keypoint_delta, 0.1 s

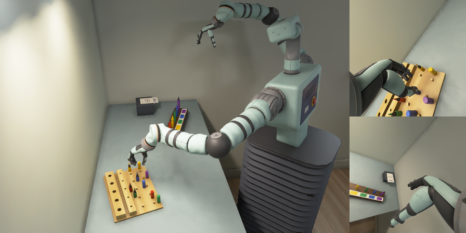R 158 438 1476, 0 100 0, -78 0 63, 81, tips 13 -10 103, 18 89 104, 3 90 105. L -176 842 1012, 1 100 1, 99 0 -11, 25, tips 13 -21 105, 20 -58 105, 5 -59 105. Base. Camera 934, -1 51 86, 100 2 0

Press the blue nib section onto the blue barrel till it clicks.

R500500500 L492512474498501499498500497t500500500i500500500m500500500 B500500500
